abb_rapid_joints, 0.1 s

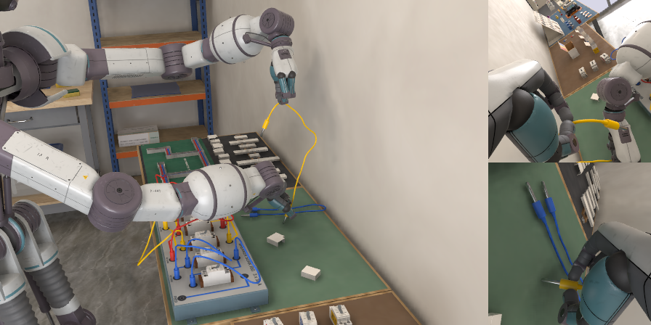R joints 64 -3 -69 51 86 -44 -96, 759 326 39, 51 30 -80, -46 89 4, 4, tips 24 40 134, 27 74 136, 9 54 93. L joints 81 54 -55 83 101 -80 -36, 734 336 399, 1 -3 -100, -47 88 -3, 0, tips 25 -49 134, 28 -65 136, 9 -56 78. Torso joints 569. Base. Camera 1005 -1167 843, -24 89 -38, 97 24 -4
T_ROB_R: MoveAbsJ [63.9,-3.1,-68.8,51.3,86.4,-43.7,-96.4], vmax, fine, tool0;
T_ROB_R: g_MoveTo 4.4;
T_ROB_R: Set_thumb [23.9,39.6,133.7];
T_ROB_R: Set_index [26.6,74.3,135.6];
T_ROB_R: Set_middle [8.8,54.3,93.0];
T_ROB_L: MoveAbsJ [80.9,54.4,-54.5,82.5,100.9,-79.8,-36.4], vmax, fine, tool0;
T_ROB_L: g_MoveTo 0.0;
T_ROB_L: Set_thumb [24.6,-48.8,134.0];
T_ROB_L: Set_index [27.8,-65.0,135.5];
T_ROB_L: Set_middle [8.6,-55.5,78.5];
Set_torso [568.8];
Set_base [0.0,0.0,0.0];

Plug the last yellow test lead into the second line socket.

T_ROB_R: MoveAbsJ [63.9,-3.1,-68.8,51.4,86.4,-43.7,-96.4], vmax, fine, tool0;
T_ROB_R: g_MoveTo 0.0;
T_ROB_R: Set_thumb [23.9,43.0,133.7];
T_ROB_R: Set_index [26.6,69.3,135.6];
T_ROB_R: Set_middle [8.8,54.3,93.1];
T_ROB_L: g_MoveTo 0.3;
T_ROB_L: Set_thumb [28.4,-71.6,119.0];
T_ROB_L: Set_index [32.7,-43.7,119.8];
T_ROB_L: Set_middle [8.6,-55.3,78.7];
Set_base [0.2,0.0,0.0];
